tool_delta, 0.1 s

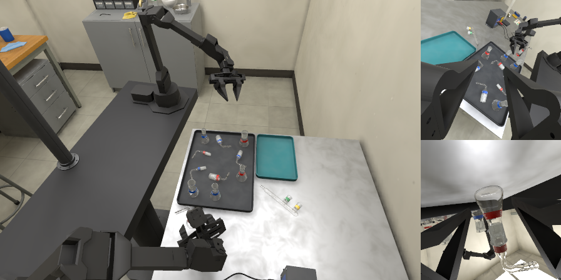R -97 787 350, -41 52 75, -87 1 -49, 62. L 56 602 771, 15 43 -89, -94 -21 -26, 39. Camera 819, -4 74 68, 100 5 0

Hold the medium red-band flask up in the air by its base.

R501500507499500499500 L500500500
